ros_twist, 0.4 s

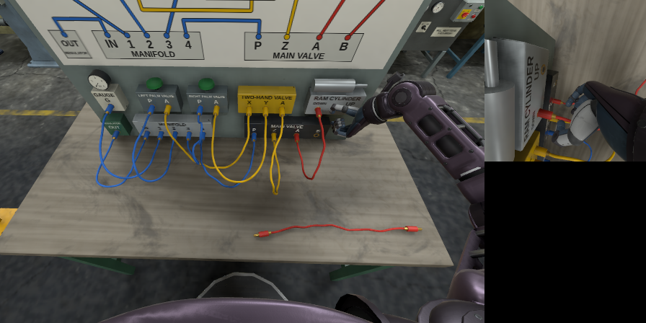R 576 -239 1004, 54 77 -35, -13 -33 -94, 17, tips 14 18 90, 14 60 92, 6 36 62, -8 34 55, -18 33 51. Base. Head 2 56. Camera 122 -1 1444, 56 2 -83, 3 -100 0

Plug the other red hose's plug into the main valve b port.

twist: {linear: {x: -0.135, y: 0.013, z: 0.055}, angular: {x: -0.29, y: -0.39, z: 0.51}}
gripper: {position: 0.017}
thumb: {thumb_x: 0.000, thumb_y: 0.000, thumb_z: 0.000}
index: {index_x: 0.000, index_y: 0.000, index_z: 0.000}
middle: {middle_x: 0.000, middle_y: 0.000, middle_z: 0.000}
ring: {ring_x: 0.000, ring_y: 0.000, ring_z: 0.000}
little: {little_x: -0.001, little_y: 0.000, little_z: -0.003}
cmd_vel: {linear: {x: 0.000, y: 0.000}, angular: {z: 0.000}}
head: {pan: 0.00, tilt: 0.00}
